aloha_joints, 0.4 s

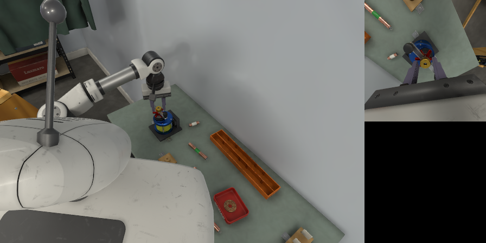R joints -56 109 76 105 68 98 111, 700 0 156, 0 0 -100, -29 96 0, 35. Torso joints 563. Camera 28 -186 826, 67 8 -74, 11 -99 -1
[-0.977, 1.904, 1.334, 1.825, 1.187, 1.706, 1.931, 0.31, 0.563]

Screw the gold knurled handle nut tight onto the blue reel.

[-0.993, 1.967, 1.376, 1.832, 1.146, 1.645, 1.055, 0.31, 0.564]
